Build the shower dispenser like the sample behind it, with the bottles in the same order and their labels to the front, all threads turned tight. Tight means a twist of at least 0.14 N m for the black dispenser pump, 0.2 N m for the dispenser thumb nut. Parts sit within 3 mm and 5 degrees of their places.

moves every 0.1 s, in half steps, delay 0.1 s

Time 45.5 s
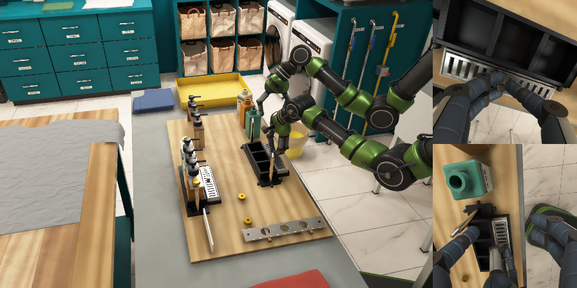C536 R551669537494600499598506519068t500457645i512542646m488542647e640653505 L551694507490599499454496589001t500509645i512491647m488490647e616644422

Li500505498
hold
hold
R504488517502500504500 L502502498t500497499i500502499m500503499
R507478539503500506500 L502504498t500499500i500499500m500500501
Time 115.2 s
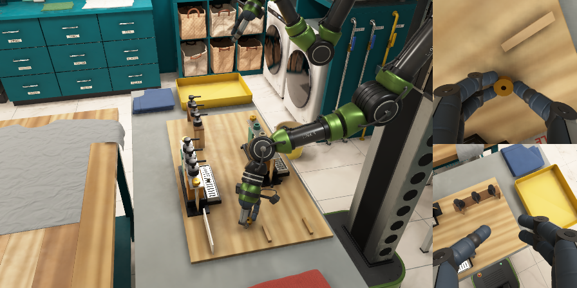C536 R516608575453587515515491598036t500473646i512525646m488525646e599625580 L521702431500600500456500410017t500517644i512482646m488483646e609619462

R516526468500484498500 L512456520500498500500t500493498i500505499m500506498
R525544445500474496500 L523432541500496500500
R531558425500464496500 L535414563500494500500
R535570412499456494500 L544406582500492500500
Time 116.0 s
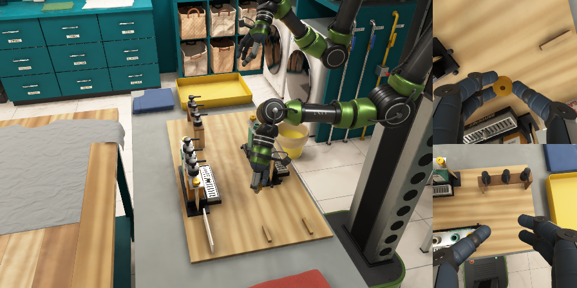C536 R523625553454589499480490597036t500473646i512525646m488525646e611627577 L530680449499600500461499408017t500517644i512482646m488483646e623624468

R536578402499452494500 L555420607500490498500
R536576406499452494500 L557428608502490498500
R535570412499456494500 L554440603502492498500
R529558427499464494500 L544468584502492498500
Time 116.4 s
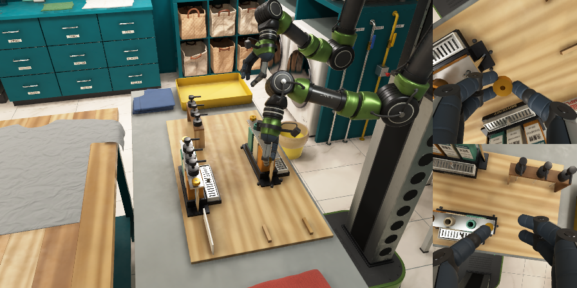C536 R528637538459591488454492589036t500473646i512525646m488525646e616628576 L538668466500600499466499406017t500517644i512482646m488483646e629626472

R523544444498472496500 L531492558
R514526465 L518506532
L508506515500498500500
R505504495500496500500
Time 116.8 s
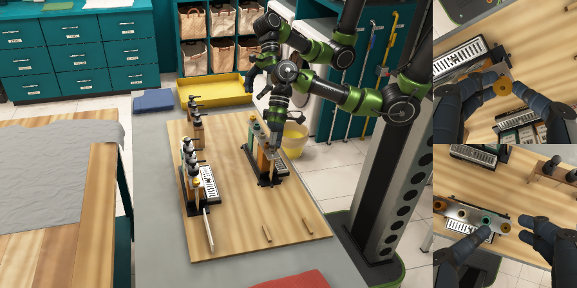C536 R531644529464591482442493581036t500473646i512525646m488525646e617628575 L543666475500600500469500405017t500517644i512482646m488483646e631627474

L504500502500500500500
hold
hold
hold
hold
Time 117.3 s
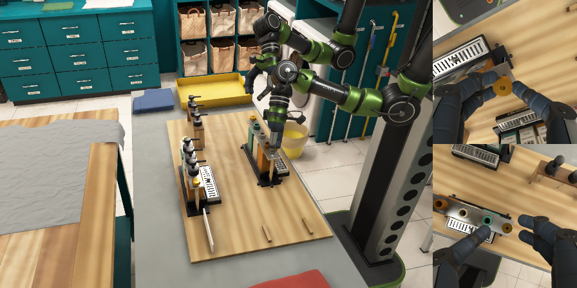C536 R532645528464591481441493580036t500473646i512525646m488525646e617628575 L543666476500600500469500405017t500517644i512482646m488483646e632627474

L500504498504500500500
L500508496506500501500
L500514496506500501500
L502514498
L502512500
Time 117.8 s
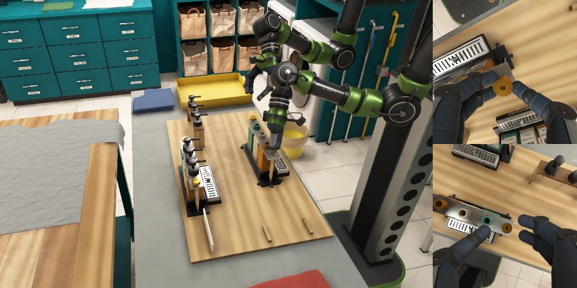C536 R532645528464591481441493580036t500473646i512525646m488525646e617628575 L543668475500600502469502405017t500517644i512482646m488483646e632627474

L502506500
hold
hold
hold
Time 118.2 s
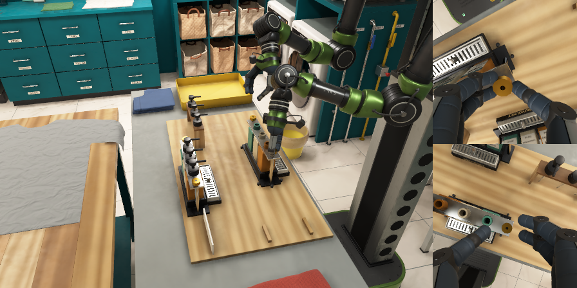C536 R532645528464591481441493580036t500473646i512525646m488525646e617628575 L543669476500600503469503405017t500517644i512482646m488483646e632627473

R502508500503504494500 L502506500
R502518500506508487500 L502512500
R502534502509512479500 L502512500
R502544502512516471500
R502552504512518467500
